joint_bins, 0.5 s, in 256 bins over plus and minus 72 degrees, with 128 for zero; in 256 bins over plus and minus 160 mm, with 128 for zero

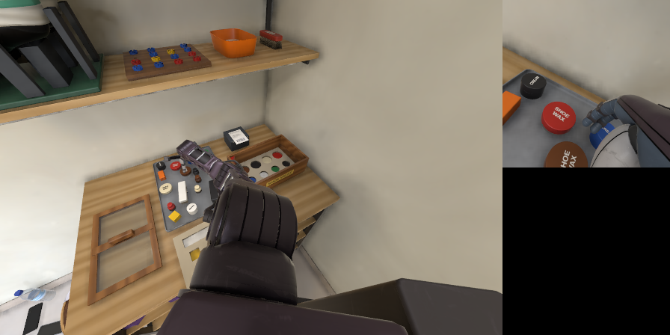R joints 17 44 12 54 26 -48 38, 464 -595 64, 21 11 -97, 48 -88 0, 67, tips 13 -1 104, 20 79 105, 5 79 105, -9 34 55, -18 32 50. Torso joints 825. Base. Head -83 49. Camera 60 -82 683, 8 -65 -75, -99 -12 0

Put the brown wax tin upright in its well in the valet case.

131 126 127 119 128 135 125 211 128 128 128 128 128 128 128 128 128 128 128 128 128 128 128 128 128 128 128 128 128
